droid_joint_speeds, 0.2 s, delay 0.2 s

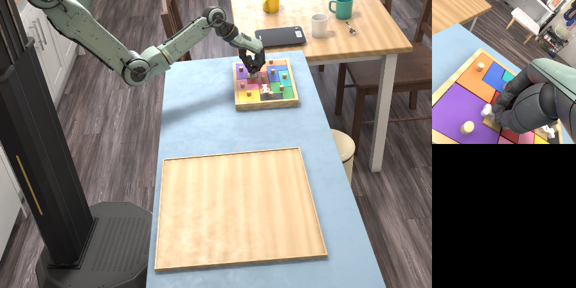R joints -36 26 85 -19 -78 30, 639 353 861, 1 1 -100, 100 9 1, 0, tips 19 50 148, 31 60 149, 8 61 149, -14 49 75. Torso joints 640. Base. Camera 747 -1364 1848, -13 78 -61, 99 9 -9

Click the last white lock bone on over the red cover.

[0.00, 0.00, -0.05, 0.00, 0.04, 0.01, 1.00, 0.000, 0.007, -0.005, 0.000, 0.000, 0.000, 0.000, -0.007, 0.001, 0.000, 0.002, 0.005, -0.001, 0.000, 0.000, 0.00]
